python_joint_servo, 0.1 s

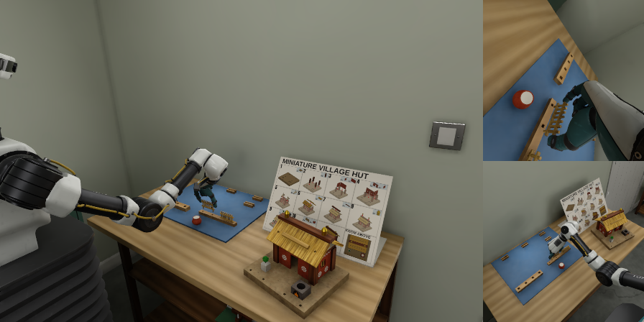R joints 50 0 69 37 -98 -83, 629 -131 82, 26 -1 -96, 1 100 0, 46, tips 16 4 125, 16 87 125, 6 44 65, -10 41 57, -21 40 52. Torso joints 322. Base. Camera -193 -950 665, 75 57 -33, 59 -80 -5
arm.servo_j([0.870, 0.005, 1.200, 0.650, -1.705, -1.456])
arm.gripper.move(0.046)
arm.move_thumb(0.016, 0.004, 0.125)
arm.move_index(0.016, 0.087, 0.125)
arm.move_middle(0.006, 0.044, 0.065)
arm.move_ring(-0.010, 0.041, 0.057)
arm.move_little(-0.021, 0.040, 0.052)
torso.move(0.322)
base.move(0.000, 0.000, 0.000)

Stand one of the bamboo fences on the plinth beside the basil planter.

arm.servo_j([0.788, 0.105, 1.392, 0.746, -1.787, -1.378])
arm.gripper.move(0.031)
arm.move_thumb(0.016, 0.012, 0.125)
arm.move_index(0.016, 0.078, 0.125)
arm.move_middle(0.006, 0.044, 0.064)
arm.move_ring(-0.010, 0.042, 0.056)
